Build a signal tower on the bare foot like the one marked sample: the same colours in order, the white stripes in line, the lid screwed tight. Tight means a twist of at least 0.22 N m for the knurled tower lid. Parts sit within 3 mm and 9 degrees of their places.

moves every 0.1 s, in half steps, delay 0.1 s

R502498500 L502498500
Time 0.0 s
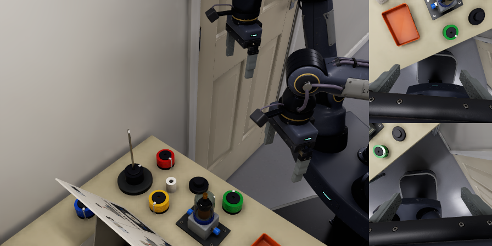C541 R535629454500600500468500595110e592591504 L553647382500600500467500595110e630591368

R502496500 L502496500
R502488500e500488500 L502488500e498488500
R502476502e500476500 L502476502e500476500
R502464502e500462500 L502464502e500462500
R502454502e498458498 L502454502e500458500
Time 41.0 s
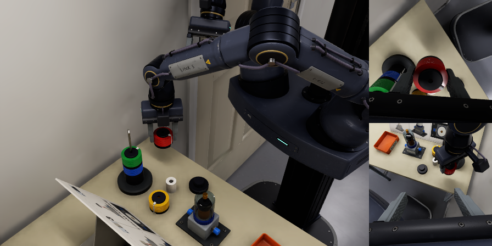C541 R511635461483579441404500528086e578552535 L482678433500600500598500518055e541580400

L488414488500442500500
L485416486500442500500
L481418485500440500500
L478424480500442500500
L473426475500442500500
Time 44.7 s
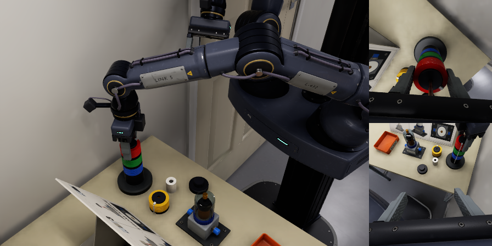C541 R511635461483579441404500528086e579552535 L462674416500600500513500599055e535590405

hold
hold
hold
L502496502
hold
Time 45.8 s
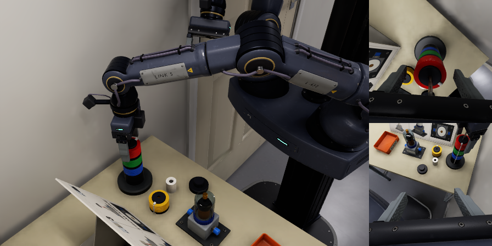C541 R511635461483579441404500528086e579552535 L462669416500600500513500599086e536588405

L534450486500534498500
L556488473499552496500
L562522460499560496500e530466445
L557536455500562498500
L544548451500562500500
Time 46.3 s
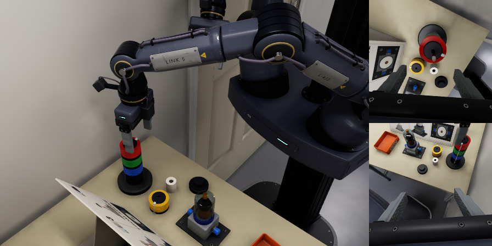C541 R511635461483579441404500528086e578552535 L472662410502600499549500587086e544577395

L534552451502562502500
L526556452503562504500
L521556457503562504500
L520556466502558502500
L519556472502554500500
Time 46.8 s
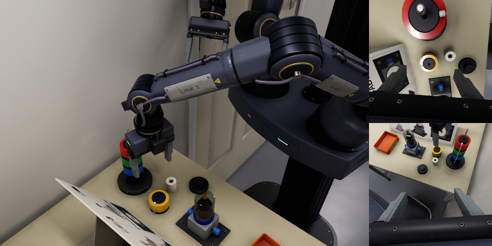C541 R511635461483579441404500528086e578552535 L478676398500600500588500548086e546581383

L515548481500542500500
L512538488498530500500
L509520494498514500500
hold
L502498500500500500500
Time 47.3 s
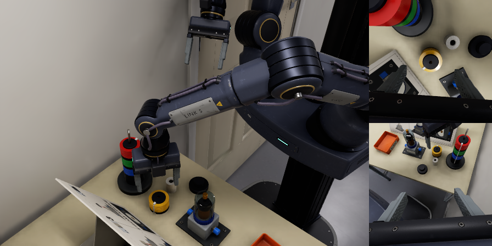C541 R511635461483579441404500528086e578552535 L481685394500600500597500523086e546585379

L502498500
L502502500
L502526500
L500548500
L500562500
L500560500
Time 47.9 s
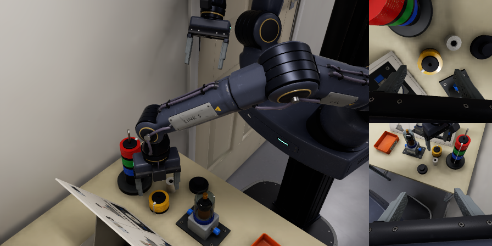C541 R511635461483579441404500528086e578552535 L481691394500600500597500523086e544588379

L502552500
L502540500
L502528500
L502516500
L502506500
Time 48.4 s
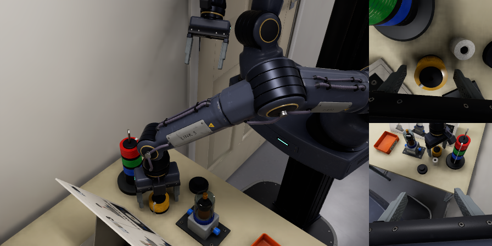C541 R511635461483579441404500528086e578552535 L481703394500600500597500523086e540596380

hold
L502500502
hold
hold
hold
L502498500500500500462
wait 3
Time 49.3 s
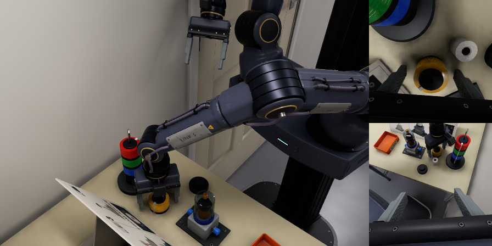C541 R511635461483579441404500528086e578552535 L481704394500600500597500523084e540596380

hold
hold
hold
hold
L502486500
L502462500500502502504
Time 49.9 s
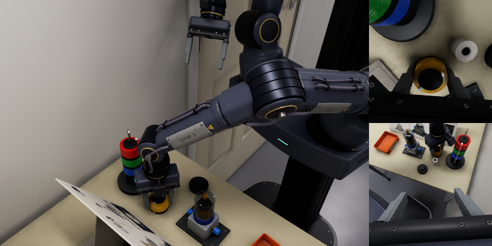C541 R511635461483579441404500528086e578552535 L481704394500600500597500523055e540596380

L502430502500494502500
L504404501500482500500
L505398503500466498500
L505404505502452500500
L508422509502444500500
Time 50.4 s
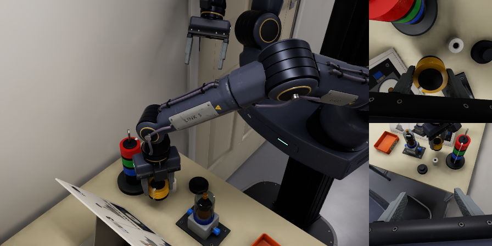C541 R511635461483579441404500528086e578552535 L481684394500600500592500539055e546581381

L505436507500440500500
L504446509500436498500
L504452509500436500500
L504458509500436500500
L502462510500438500500
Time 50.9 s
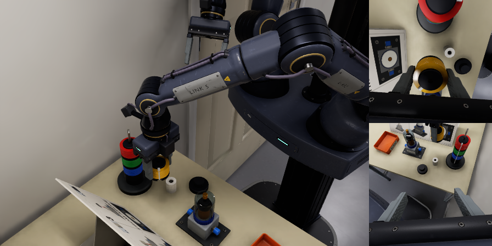C541 R511635461483579441404500528086e578552535 L482669397499600500559500581055e550572387

L500464508500438500500
L500466508500436500500
L498466511500436500500
L498466511500436500500
L494466509500438500500
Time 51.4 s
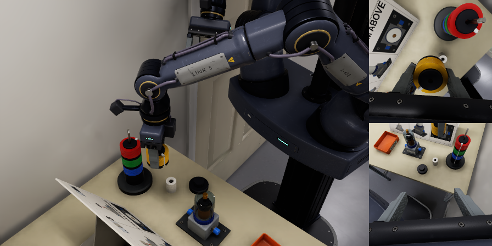C541 R511635461483579441404500528086e578552535 L481661399500600500505500600055e552568393

L492466510500438500500
L490466512500436500500
L486464513500436500500
L483462515500436500500
L481462516500438500500
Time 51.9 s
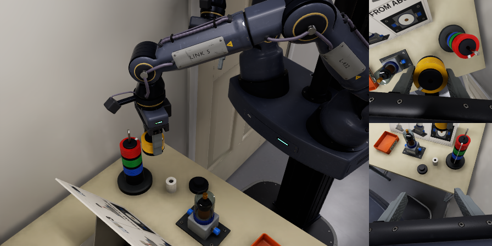C541 R511635461483579441404500528086e578552535 L478652402500600500451500587055e551566400

L475462521500438500500
L470462522500436500500
L464464527500438500500
L460468534500438500500
L458484536498440500500
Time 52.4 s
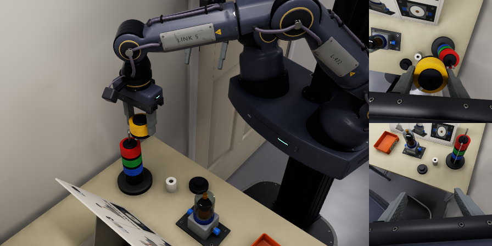C541 R511635461483579441404500528086e578552535 L471644407500600500415500553055e548569407

L460500538498444502500
L471514530500454502500
L483520517500464502500
L493516507500476500500
L499508504
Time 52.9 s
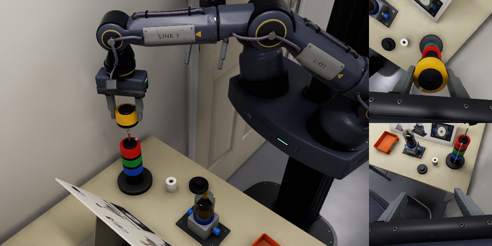C541 R511635461483579441404500528086e578552535 L462644415500600499401500511055e540580414

hold
hold
hold
L504508499500500502500
L506520499
L506526499
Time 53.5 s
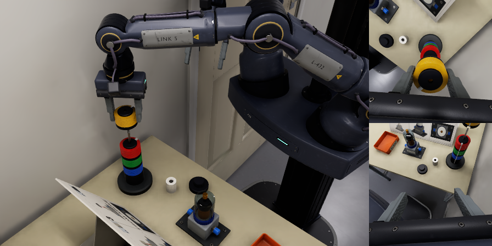C541 R511635461483579441404500528086e578552535 L461646416500600499400500506055e540580414

L504526499
L502524500
L502524500
L504524499
L504524499
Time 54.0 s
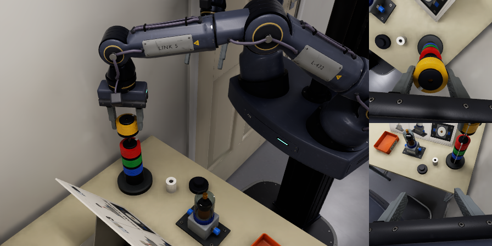C541 R511635461483579441404500528086e578552535 L462653416500600500400500506055e539581414

L502530500
L502538500
L502536500
L504526499
L504516499
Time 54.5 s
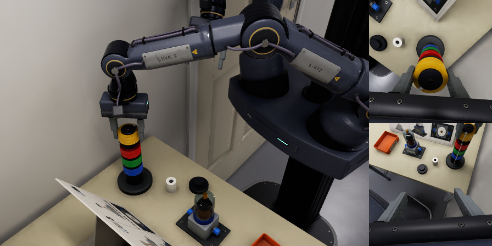C541 R511635461483579441404500528086e578552535 L462662416500600500400500506055e538584414

L504510499
L502504500
hold
hold
L502500500502498500531
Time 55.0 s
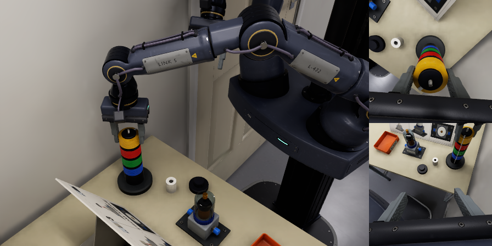C541 R511635461483579441404500528086e578552535 L462665416500600500400500506055e537585414

hold
hold
L504500499
hold
hold
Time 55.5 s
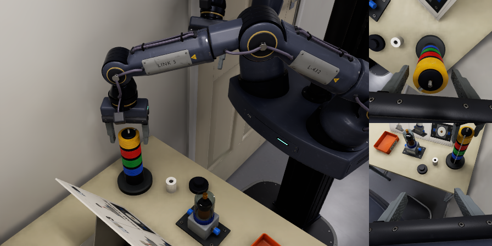C541 R511635461483579441404500528086e578552535 L462665416500600501400500505085e537585414

hold
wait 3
L502472500500500502474
L504444499
L507414497500496502500
L519408490500488500500
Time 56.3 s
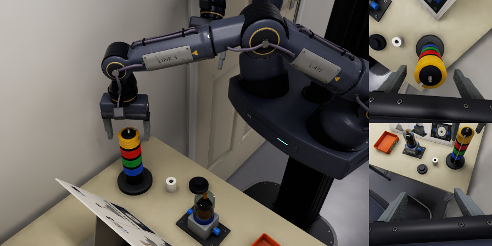C541 R511635461483579441404500528086e578552535 L462660416499600501400499505084e538582414

L547428477498472500500
L577466465498460498500
L597506465498452498500
L600540477496450499500
L593566495496450499500e538460509
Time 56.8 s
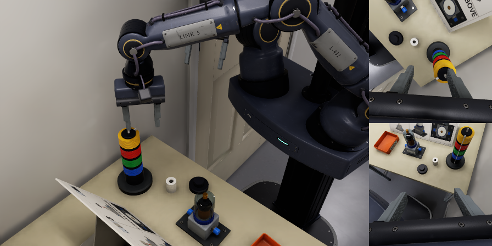C541 R511635461483579441404500528086e578552535 L475647410499600499402499479060e550566412

L588580504498452498500
L587590508500454498500
L583592511500458500500
L577590510502462502500
L571584507502466502500
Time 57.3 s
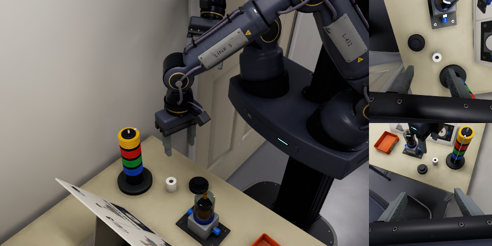C541 R511635461483579441404500528086e578551535 L499671410501600498421499438060e556560417

L554566504502472502500
L539550503502480502500
L520526500
L508508499500498500500
hold
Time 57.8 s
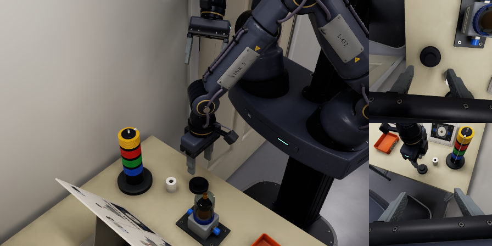C541 R511635461483579441404500528086e578551535 L509684411500600500434500425060e554562418

L502498500
L502504500
L502526500
L502550500502498500500
L502562500
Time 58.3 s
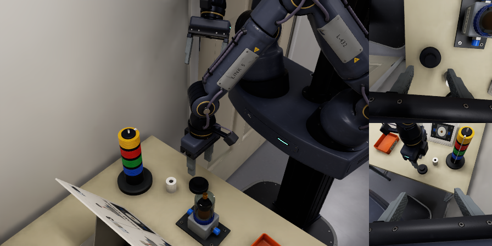C541 R511635461483579441404500528086e578552535 L509688411500600499434500425060e551565418

L500560500
L502552502500500502500
L504542501
L504528499
L502518500
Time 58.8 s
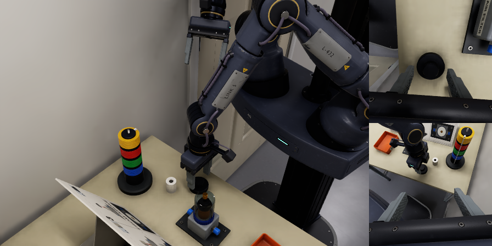C541 R511635461483579441404500528086e578551535 L509700411500600500434500424060e545572417

hold
hold
hold
L502498500500500500460
L502498500500500500460
L502500500500500500460
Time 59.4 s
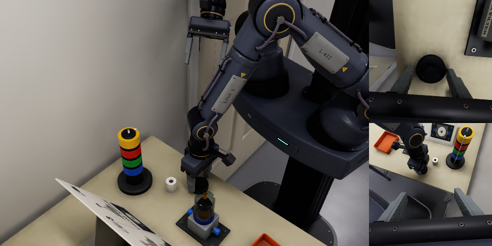C541 R511635461483579441404500528086e578551535 L509703411500600500435500424060e544574417

L502500500
L502498500500500500460
L502498500500500500469
hold
hold
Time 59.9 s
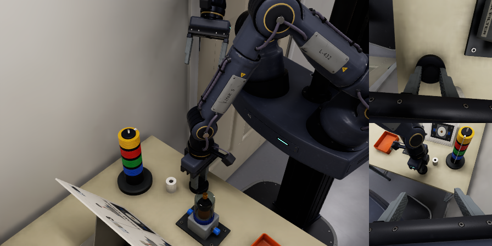C541 R511635461483579441404500528086e578551535 L509703411500600500435500424031e544574417

L502486500
L502464500
L498436498
L496410499500496500500
L486396499500492500500
L469388500500488500500
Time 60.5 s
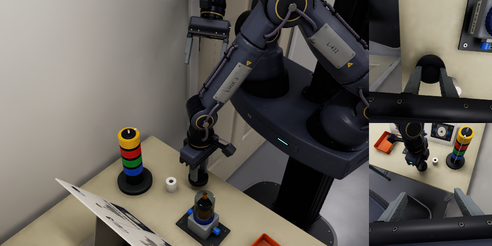C541 R511635461483579441404500528086e578551535 L508689411500600500436500423031e553563418

L453394497500486500500e535466504
L442396497500486500500e523480502
L436402498500486500500e511492504
L431404499500486500500e499502506
L429410501498486500500e489510504
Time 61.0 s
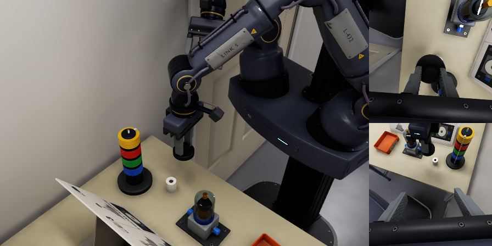C541 R511635461483579441404500528086e578552535 L496664411500600500445500417031e558558419

L427416501498484500500e478520502
L425424504500484500500e468530502
L420432507500482500500
L419452511500478502500
L424482516500476502500
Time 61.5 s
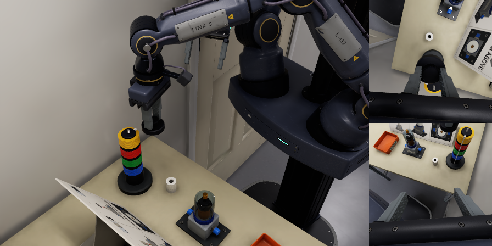C541 R511635461483579441404500528086e578551535 L476643412500600500457500410031e551565420

L438506518500476502500
L456520514500482500500
L475520507500488502500
L490510502
hold
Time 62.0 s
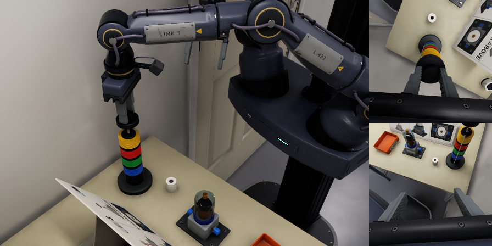C541 R511635461483579441404500528086e578551535 L462644416500600500473500404031e540580421

L502498500500500500500
hold
hold
hold
R488506482496506503500
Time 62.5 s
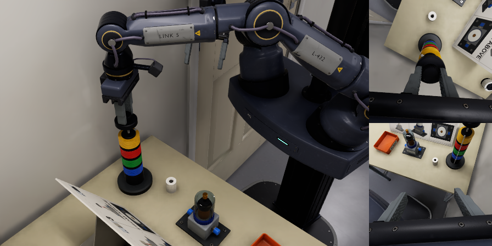C541 R511635461483579441404500528086e578551535 L461644416500600500474500403031e539581420

R471512465491514504500
R453518446487524505500
R444518439485532507500
R444524439489534506500 L504498499
R447532445493536503500
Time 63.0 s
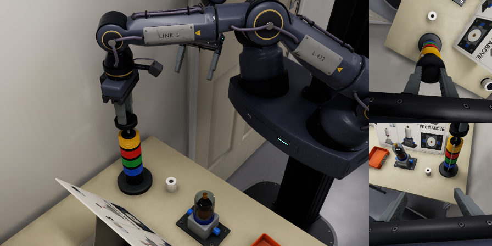C541 R502638452472574438409500542086e562546532 L461644416500600500474500403031e540581420

R452540450496534503500
R457546455498530502500
R457558453498530502500e388498379
R456572449498532502500e381514351
R458586449498528502500
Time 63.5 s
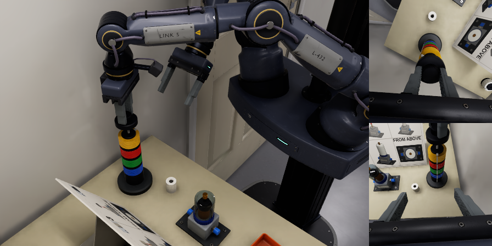C541 R489650440454571447424500566086e531543512 L461644416500600500474500403031e540581421

R461594454498526502500
R464598458497522505500
R464596462495520507500
R467594464493518507500
R469586465493516507500
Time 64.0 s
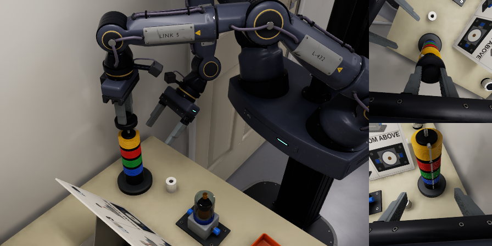C541 R478674428442569457440500580086e503559475 L461644416500600500474500403031e540581421

R474568470495512507500
R480544479497508507500
R490520490
R497506496
hold
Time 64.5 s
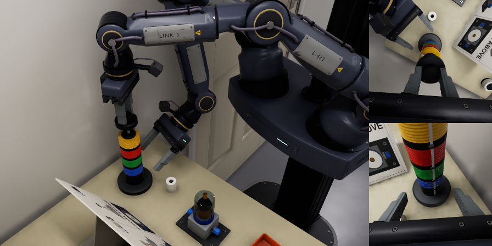C541 R472689421434564460448500586086e493577460 L461644416500600500474500403031e540580421

hold
R484516489
R466532480500502500500
R459540475
R461538477
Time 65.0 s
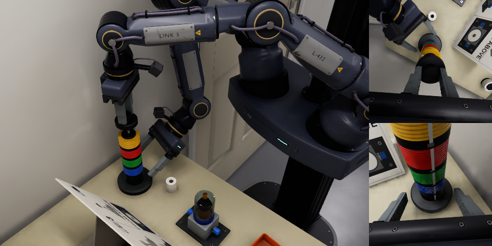C541 R466694418434564461449500586086e491582458 L461644415500600500474500403031e540581421

R468532480
R475526484
R483518487
R490510492
hold
